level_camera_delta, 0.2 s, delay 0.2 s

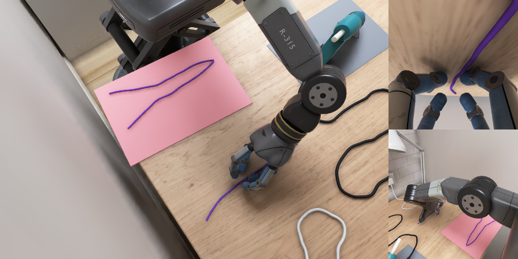R 99 616 110, -46 75 -47, 13 -47 -87, 25, tips 0 -18 122, 19 0 123, 0 20 123, -20 0 123. Camera 1515, 0 95 32, 100 0 0

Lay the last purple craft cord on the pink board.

R481502533500526500505t500495502i502500502m500499500r501500499
